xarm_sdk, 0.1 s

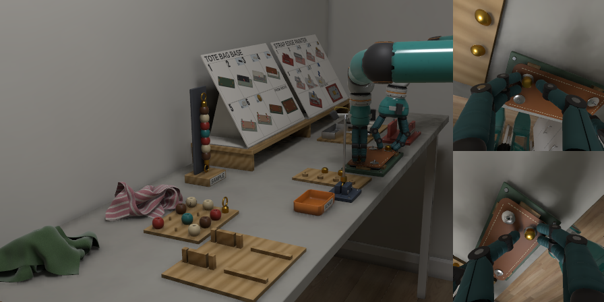R 388 -181 43, 10 6 -99, -89 -44 -12, 27, tips 0 -23 145, 12 21 147, -12 22 147. L 456 -49 43, -1 -1 -100, 13 -99 1, 23, tips 0 21 146, 12 -20 147, -12 -19 146. Base. Camera 273 1489 484, 34 -90 -27, -94 -35 -3
right.set_servo_cartesian([387.9, -180.6, 43.0, -173.2, 0.4, -63.6])
right.set_gripper_position(184)
right.move_thumb(0.0, -22.7, 145.2)
right.move_index(11.5, 21.3, 146.6)
right.move_middle(-11.5, 22.1, 146.6)
left.set_servo_cartesian([456.3, -49.3, 43.3, 179.4, 0.4, 7.2])
left.set_gripper_position(155)
left.move_thumb(0.0, 20.7, 145.5)
left.move_index(11.5, -19.9, 146.6)
left.move_middle(-11.5, -19.1, 146.1)
base.move(0.0, 0.0, 0.0)

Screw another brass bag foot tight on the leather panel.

right.set_servo_cartesian([387.1, -180.2, 43.9, -179.6, 0.3, -63.6])
right.set_gripper_position(159)
right.move_thumb(0.0, -18.7, 146.2)
right.move_index(11.5, 18.3, 147.7)
right.move_middle(-11.5, 19.1, 147.6)
left.set_servo_cartesian([456.6, -49.1, 43.4, 175.2, 0.2, 7.2])
left.set_gripper_position(183)
left.move_thumb(0.0, 22.9, 146.0)
left.move_index(11.5, -21.9, 146.9)
left.move_middle(-11.5, -21.4, 146.9)
base.move(0.1, 0.1, 0.0)
